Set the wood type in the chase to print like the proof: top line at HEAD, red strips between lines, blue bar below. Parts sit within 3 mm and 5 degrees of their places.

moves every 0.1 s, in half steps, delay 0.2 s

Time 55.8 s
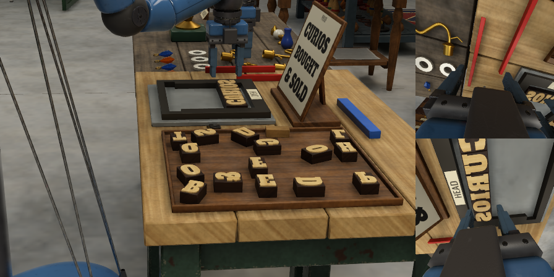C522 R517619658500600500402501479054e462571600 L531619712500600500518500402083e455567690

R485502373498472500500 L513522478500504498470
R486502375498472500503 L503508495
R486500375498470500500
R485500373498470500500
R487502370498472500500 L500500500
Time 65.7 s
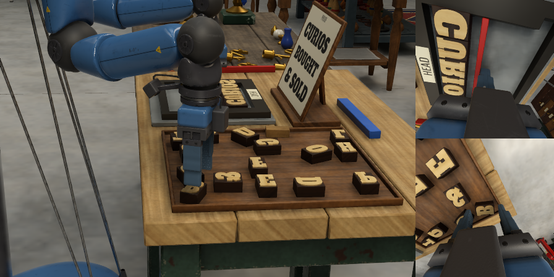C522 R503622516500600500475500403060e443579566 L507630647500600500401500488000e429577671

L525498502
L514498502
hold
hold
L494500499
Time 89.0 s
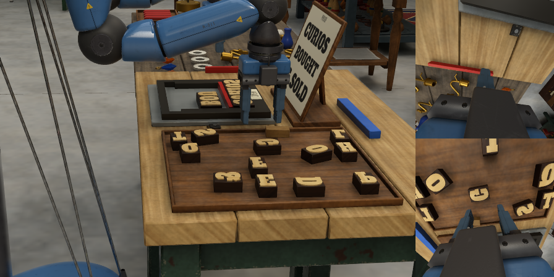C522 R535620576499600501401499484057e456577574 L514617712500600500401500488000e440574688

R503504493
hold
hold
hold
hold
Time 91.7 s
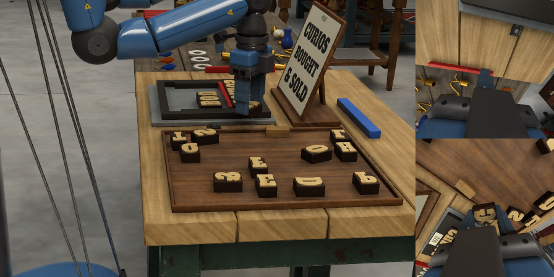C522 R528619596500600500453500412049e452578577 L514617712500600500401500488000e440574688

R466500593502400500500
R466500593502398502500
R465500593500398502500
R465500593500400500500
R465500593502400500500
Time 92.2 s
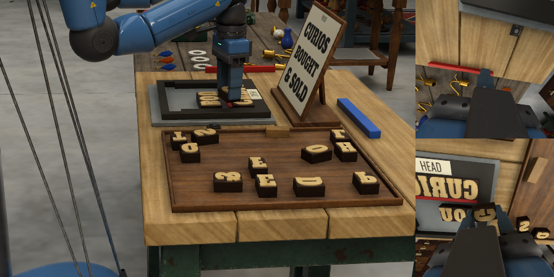C522 R518619621500600500547500412049e451578582 L514617712500600500401500488000e440574688

R466500593502400500500
R468502588500404500500
R474506567500426502500
R483508543502450502500
R491508522502476500500
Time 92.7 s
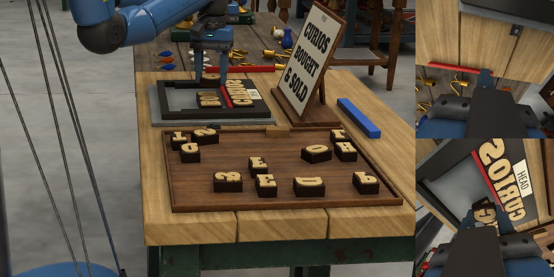C522 R508619647501600499599499488049e453576591 L514617712500600500401500488000e440574688

hold
R500500498500500500500
R500500498
hold
hold
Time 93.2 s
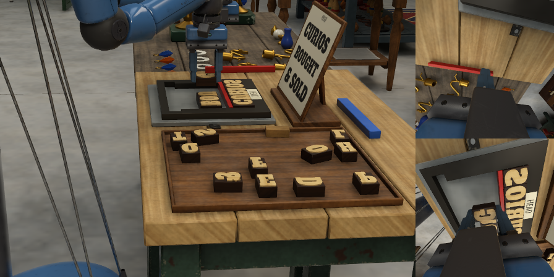C522 R505621653500600500599500512049e454575594 L514617712500600500401500488000e440574688

R500518500
R500536500
R500536500
R500526498
R501516494
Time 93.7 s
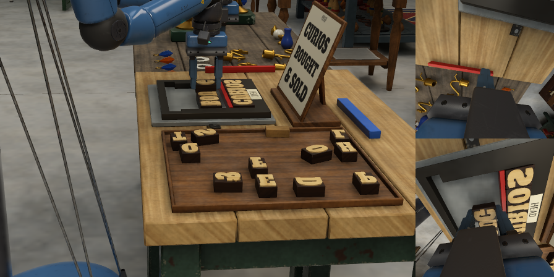C522 R505626653500600499599500511049e453576593 L514617712500600500401500488000e440574688

R501508492500500500510
R499504494500500500505
hold
R500500498
hold
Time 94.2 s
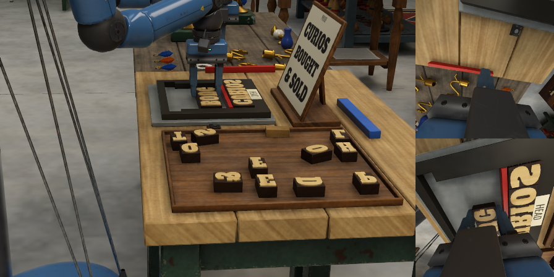C522 R505629652500600500599500511049e453576592 L514617712500600500401500488000e440574688

hold
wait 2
R500472500
R504448497500502500500
R517452479500510500500
R533468456500522500500
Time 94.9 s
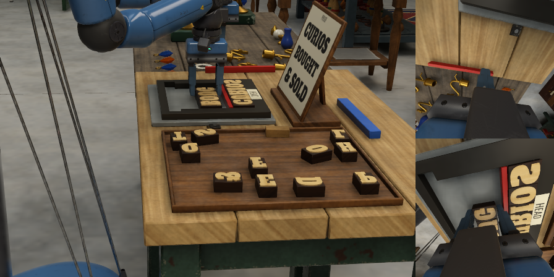C522 R505627652500600500599500511054e453576592 L514617712500600500401500488000e440574688

R555482430500536500500
R573492411500546500500
R578496404500548500500
R579498402500550500503
R577500402500550500500
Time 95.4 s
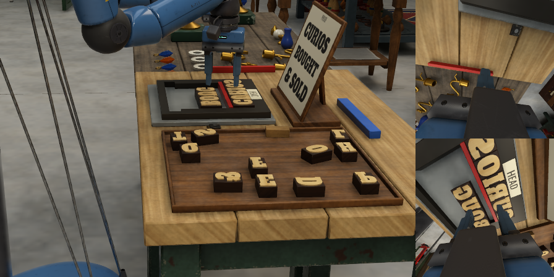C522 R517619637500600500599500485054e456576589 L514617712500600500401500488000e440574688

R578500404498550500500
R580500404498550498500
R579500402498550498500
R579500402500550500500
R581498402500550498500
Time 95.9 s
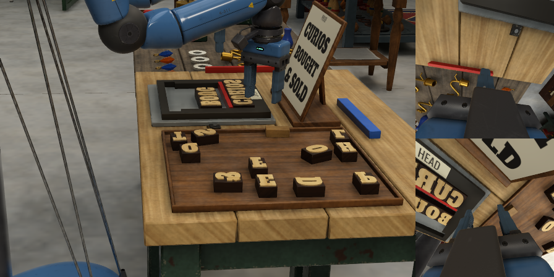C522 R540619610500600500581501441057e466574584 L514617712500600500401500488000e440574688

R580498404498550498500
R578500404498550500503
R578502404500550500500
R576504407500548498500
R559510428498536498500
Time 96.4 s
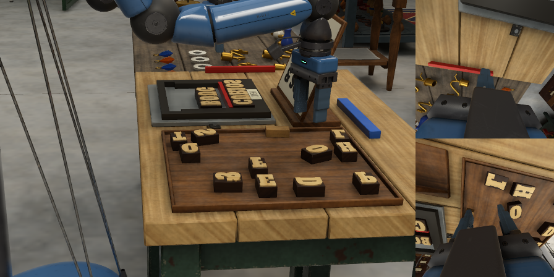C522 R562619583499600500543501410057e483567577 L514617712500600500401500488000e440574688

R537516453498524498500
R519512479500512498500
hold
hold
R498500502
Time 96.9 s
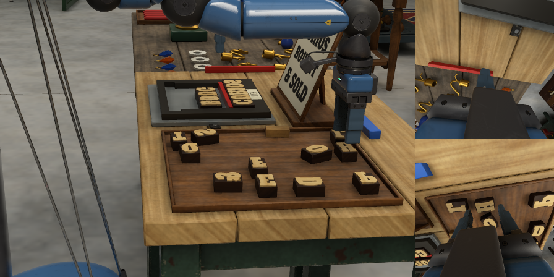C522 R575622566500600500515500401060e496557570 L514617712500600500401500488000e440574688

hold
hold
R500518500
R500534500
R500536500
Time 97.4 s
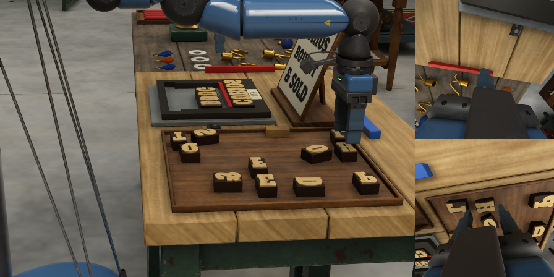C522 R576623566500600500515500401060e496557570 L514617712500600500401500488000e440574688

R500532500500500500482
R500520500
R500506500
R500500500
hold
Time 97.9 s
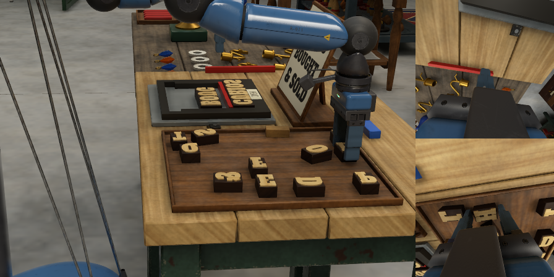C522 R576631566500600500515500401060e497555570 L514617712500600500401500488000e440574688

hold
hold
hold
R500470500500500500490
R496444503
R483446521500492500500
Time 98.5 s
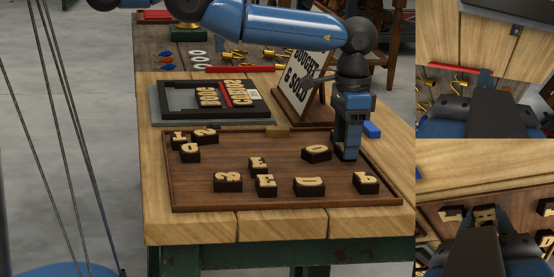C522 R575630566500600500515500401049e497555570 L514617712500600500401500488000e440574688

R467460544500480500500
R448476569500468500500
R433490588500460502500
R429498597498456502500
R429500597500454502500
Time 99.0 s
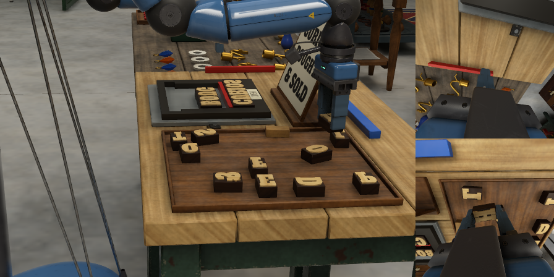C522 R567619578501600500533500405049e488563574 L514617712500600500401500488000e440574688

R429500597500454502500
R429500597500456500500
R428502595502456500500
R427502597502456502500
R429500597500456502500
